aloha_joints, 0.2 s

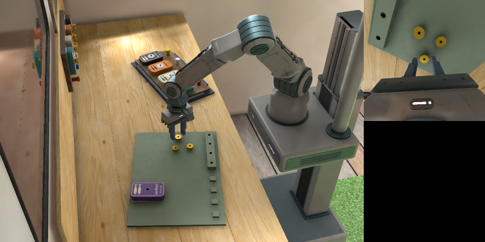R joints -37 37 -48 120 44 42 28, 500 -10 34, -1 1 -100, 92 38 0, 37. Torso joints 488. Base. Camera 767 1180 1174, -17 -73 -66, -97 24 -1
[-0.639, 0.653, -0.831, 2.090, 0.763, 0.727, 0.482, 0.34, 0.488, 0.000, 0.000, 0.000]

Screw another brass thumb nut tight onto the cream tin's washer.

[-0.617, 0.677, -0.803, 2.094, 0.798, 0.700, 0.453, 0.34, 0.489, 0.000, 0.000, 0.000]
